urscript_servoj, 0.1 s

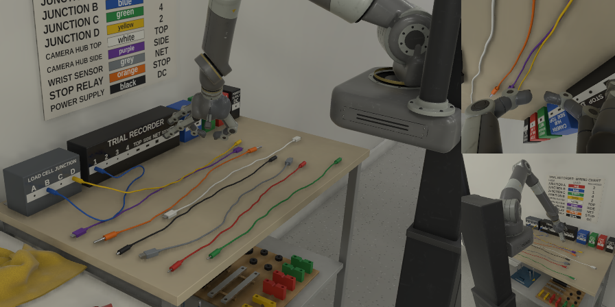R joints -33 59 -33 108 36 11 -52, 634 -44 77, 27 -32 -91, 86 50 8, 20, tips 0 -23 158, 30 124 157, 0 20 160, -30 124 157. Torso joints 945. Base. Camera -388 1323 761, 52 -76 -40, -82 -58 3
servoj([-0.5702, 1.0352, -0.5779, 1.8794, 0.6210, 0.1842, -0.9089])
rq_move(222)
set_thumb([0.000, -0.023, 0.158])
set_index([0.030, 0.124, 0.157])
set_middle([0.000, 0.020, 0.160])
set_ring([-0.030, 0.124, 0.157])
set_torso([0.945])
set_base([0.000, 0.000, 0.0000])

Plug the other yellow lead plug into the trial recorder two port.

servoj([-0.5237, 1.0885, -0.6308, 1.8398, 0.6223, 0.2527, -0.8603])
set_middle([0.000, 0.021, 0.160])
set_base([0.000, 0.000, -0.0002])
